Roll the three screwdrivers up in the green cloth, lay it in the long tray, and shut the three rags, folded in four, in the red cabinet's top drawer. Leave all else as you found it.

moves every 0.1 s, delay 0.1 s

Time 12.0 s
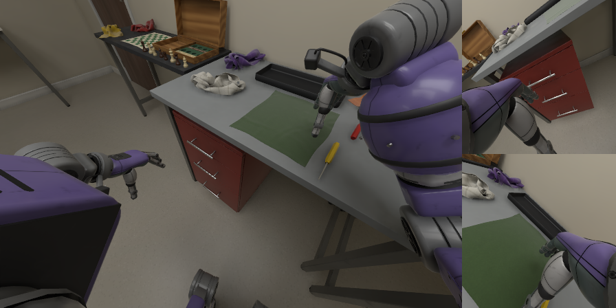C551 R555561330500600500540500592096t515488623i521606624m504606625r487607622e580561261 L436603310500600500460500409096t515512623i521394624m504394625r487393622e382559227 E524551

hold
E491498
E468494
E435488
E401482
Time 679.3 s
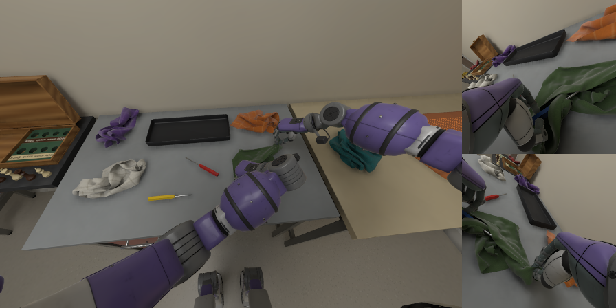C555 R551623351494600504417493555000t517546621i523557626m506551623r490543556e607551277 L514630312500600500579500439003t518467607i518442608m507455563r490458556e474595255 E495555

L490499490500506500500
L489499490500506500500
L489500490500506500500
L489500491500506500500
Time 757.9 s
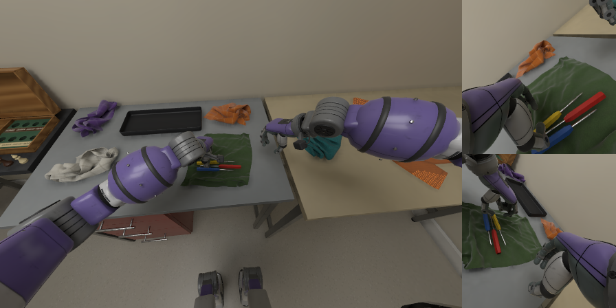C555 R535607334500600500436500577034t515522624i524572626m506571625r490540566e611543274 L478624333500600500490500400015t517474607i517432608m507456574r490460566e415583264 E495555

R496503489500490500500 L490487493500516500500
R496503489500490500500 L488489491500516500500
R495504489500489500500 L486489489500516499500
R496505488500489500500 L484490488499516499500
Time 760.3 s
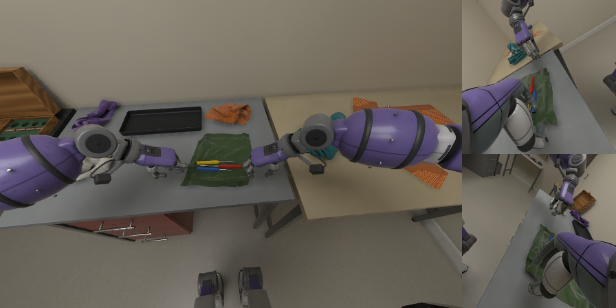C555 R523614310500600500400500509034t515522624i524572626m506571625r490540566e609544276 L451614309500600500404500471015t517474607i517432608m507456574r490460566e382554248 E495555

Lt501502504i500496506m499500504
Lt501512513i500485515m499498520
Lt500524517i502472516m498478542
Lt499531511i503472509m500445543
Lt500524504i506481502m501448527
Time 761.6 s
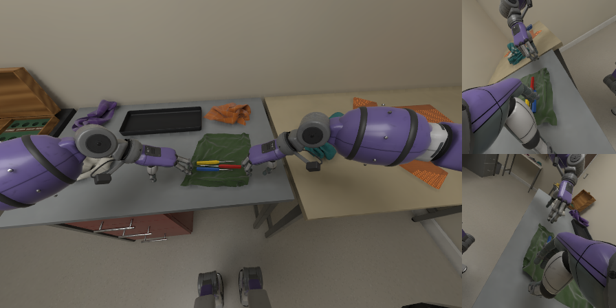C555 R521614313500600499400500509034t515522624i524572626m506571625r490540566e608545278 L451614310500600500404500471096t515512623i523397625m506394625r490460566e382554248 E495555

R475505536
R475507536
R477508531
R480509525
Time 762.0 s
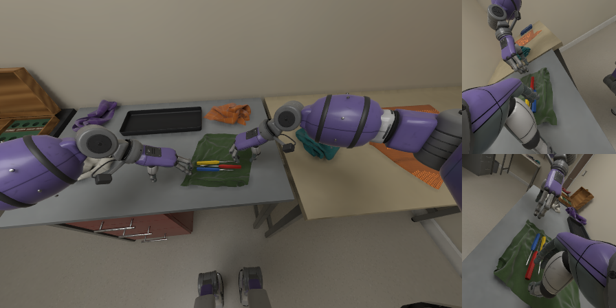C555 R511617328500600499400500509034t515522624i524572626m506571625r490540566e596548289 L451614310500600500404500471096t515512623i523397625m506394625r490460566e382554248 E495555

R483510521
R485512517
R488514513
R491515510
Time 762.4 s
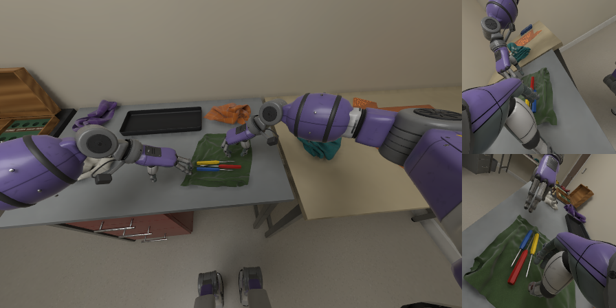C555 R504622337500600499400500509034t515522624i524572626m506571625r490540566e586552295 L451614310500600500404500471096t515512623i523397625m506394625r490460566e382554248 E495555

R495515506
R497515502
R500514501e497504500
R500510499
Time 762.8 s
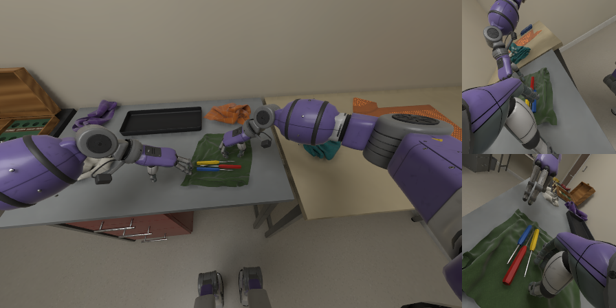C555 R502628339500600499400500509034t515522624i524572626m506571625r490540566e580556296 L451614310500600500404500471096t515512623i523396625m506394625r490460566e382554248 E495555

R500504499
R500500497
R501500495
R501500493
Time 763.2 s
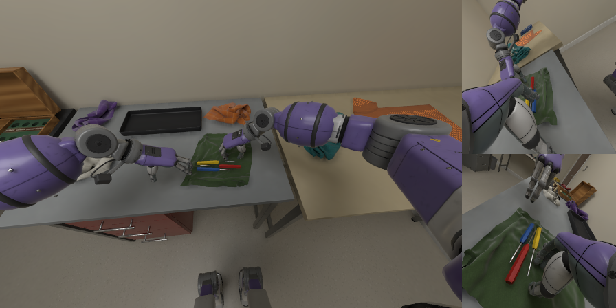C555 R502630338500600500400500509034t515522624i524572626m506571625r490540566e580556296 L451614310500600500404500471096t515512623i523396625m506394625r490460566e382554248 E495555

R500500492
R500500493
R501501495
R501501497
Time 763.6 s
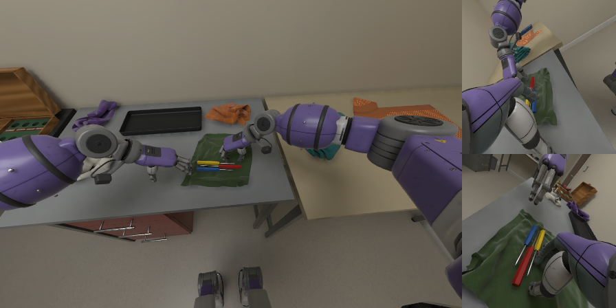C555 R502630335500600500400500509034t515522624i524572626m506571625r490540566e582556295 L451614310500600500404500471096t515512623i523396625m506394625r490460566e382554248 E495555

hold
hold
hold
hold
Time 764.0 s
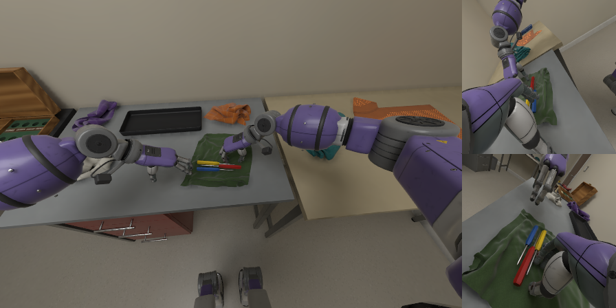C555 R502630335500600500400500509034t515522624i524572626m506571625r490540566e582556295 L451614310500600500404500471096t515512623i523396625m506394625r490460566e382554248 E495555

hold
R500494502t500501500i500498500 L501501500500501500500t500491502i501503501m500503500
R500489504i500499500 L502503500t500485502i501509501m500509500
R500485504 L504505501500502500500t500484501i500511500m500512500
R500485502 L506506501500502500500t500488500i500509499m500512500
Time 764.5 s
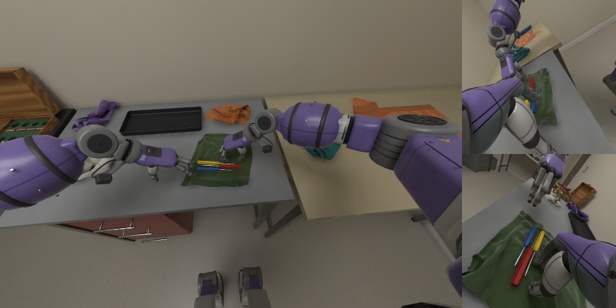C555 R502628335500600500400500509033t515523624i524570626m506571625r490540566e583555295 L451614310500600500404500472090t515504624i524401626m506398625r490460566e383554248 E495555

R501487499 L507506501500503500500t500490500i500508499m500512500
R503492494 L507506501500503500500t500488500i500511500m500512500
R505496484500499500500 L509506501500504500500t500486500i500512500m500512500
R506498474e517494492 L510506501500504500500t500489500i500512500m500512500
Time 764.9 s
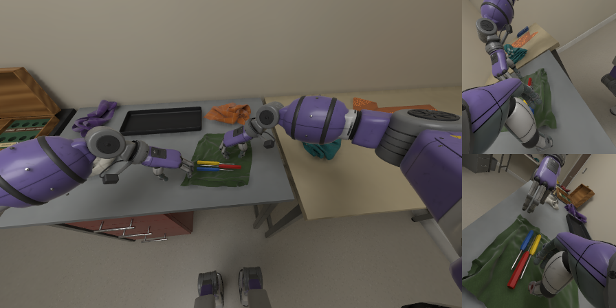C555 R503622335500600500400500509033t515523624i524570626m506571625r490540566e585553295 L454617310500600500403501476059t515488625i524414625m506414625r490460566e384557250 E495555

R508499466500498500500e520494489 L511507501500504500500t500497500i500508500
R508498465e520495488 L510507501500504500500t500495499m500504499
R507499468500498500500e517497489 L508508501500504500500t500501500m500502500
R505501475 L505509501500504500500t500499500i500502500m500502500
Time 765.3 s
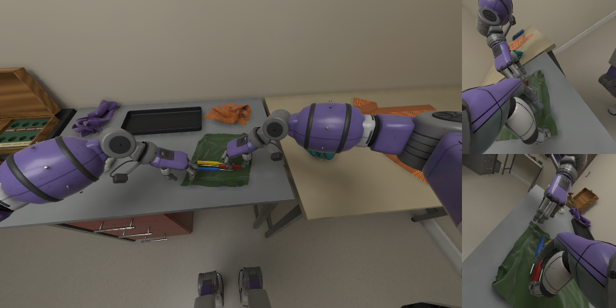C555 R505622322500600500400500507033t515523624i524570626m506571625r490540566e592551291 L458620311501600500402501482037t515479624i524426625m506426625r490460566e387560254 E495555

R504503482 L504509501500503500500t501489498i499507499m500507499r500500498
R503506485499499500500 L503511500500502500500t500499500i500502500m500502500r500500501
R502510488 L502512500t500495499i500503499m500503499r500500501
R501512491500499500500 L502511500500501500500t499505501i501499501m500499501
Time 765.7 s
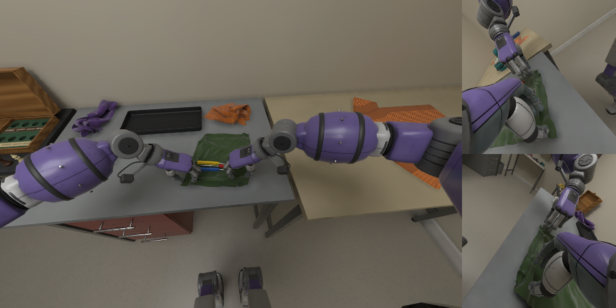C555 R507623313500600500400500506033t515523624i524570626m506571625r490540566e596551288 L460624311500600500401500486026t516472623i523431625m506431625r490460565e389562255 E495555

R501511494500499500500 L501510500500502500500
R501508497 L501508500
R500505499 Lt500501500
L500501500
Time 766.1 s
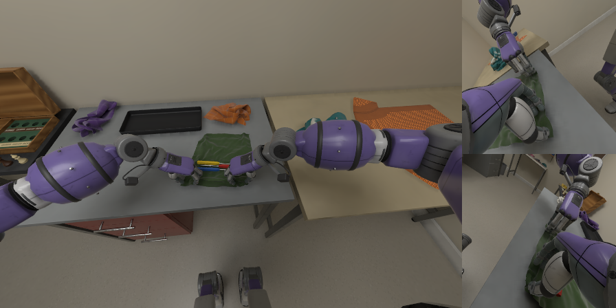C555 R508627310500600500400500504033t515523624i524570626m506571625r490540566e597553287 L461628311501600500401500489031t515477624i524430626m506430626r490460566e391564256 E495555

hold
hold
R500501500 L500501500
R500503500 L500502501
R500505500 L500504501
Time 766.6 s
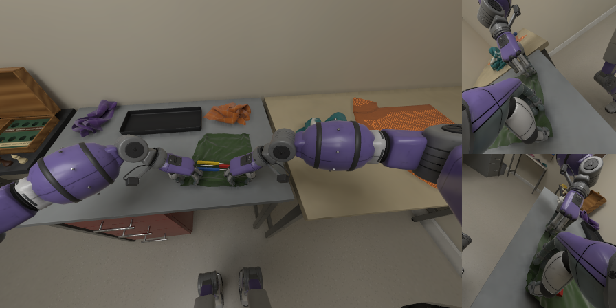C555 R508628310500600500400500504033t515523624i524570626m506571625r490540566e596553287 L461628311500600500401500488031t515477624i524430626m506430626r490460566e391565256 E495555

R501506500 L500504500
R501506499 L500505500
R500506499 L500504501
R500505500 L500504501
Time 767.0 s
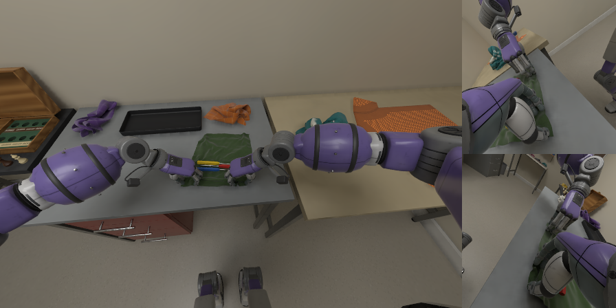C555 R508630310500600500400500504033t515523624i524570626m506571625r490540566e596554286 L461630311500600500401500488031t515477624i524430626m506430626r490460566e391565256 E495555

R500504501
L499503500i499499499
hold
Ri500501500m500500501
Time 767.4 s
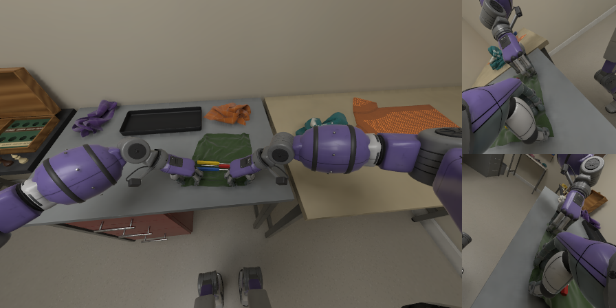C555 R508631310500600500400500504032t515523624i524570626m506570625r490540566e596555287 L461631311501600500401501488031t515477624i524430625m506430625r490460566e392566256 E495555

hold
Rt500503500i500497500m500498501 Lt500498501i500501501m500503500
Rt500505500i500495500m500495500 L500503500t500496500i500503501m500505500
Rt500505500i500495500 Lt500495500i500504500m500505500
Rt500505500i500495500m500495500 Lt500494500i500506500m500505500
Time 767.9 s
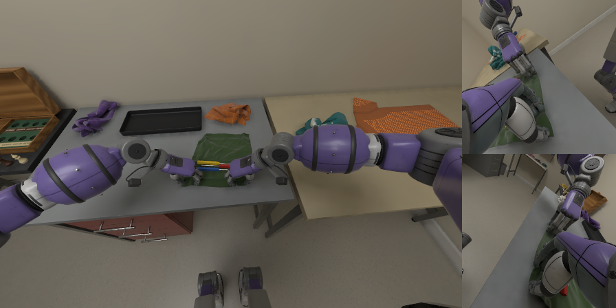C555 R507631310500600500400500504028t515525624i524568626m506568625r490540566e596555287 L461631311500600500401500488029t515476625i523430626m506433625r490460566e392566256 E495555

Rt500505500i500494500m500495500 Lt500494500i500506500m500505500
Rt500505500i500494500m500495500 Lt500494500i500506500m500505500
Rt500505500i500493499m500495500 Lt500493499i500508499m500505499
Rt500505500i499498499m500495500 Lt500494500i500504499m500505500
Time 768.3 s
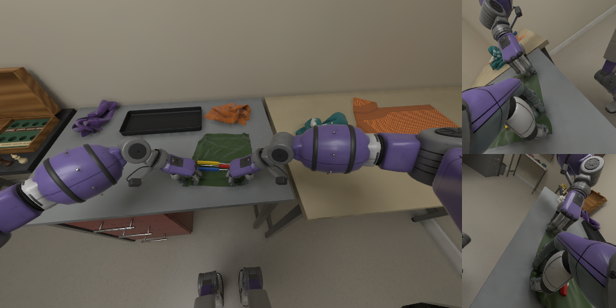C555 R507631310499600500400499505018t515530625i524564626m506562625r490540566e596555287 L461631311501600500401501488019t515471625i524434626m506439626r490460566e392566256 E495555

Rt500505500m500495500 L498504500t500495500m500505500
Rt500505500m500494500 Lt500495500m500505500
Rt500505500m500499500 Lt500494500m500506500
Rt500505500m500501500 Lt500494500m500505500
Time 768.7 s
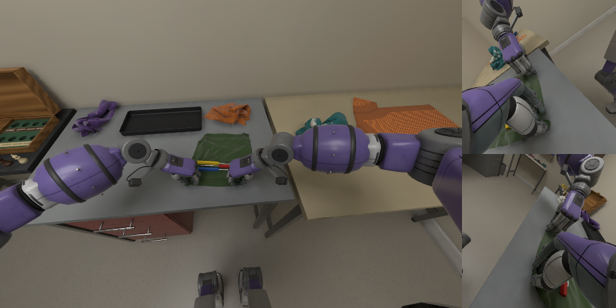C555 R507631310499600500400499504010t515536625i523563625m506558626r490540566e596555287 L461631311501600500401501488010t515466625i524435626m506445625r490460566e392566256 E495555

Rt500506500 Lt500493500m500506500
Rt499507500 Lt500492499m500501499
Rt499507499 Lt500492499
Lm500502499
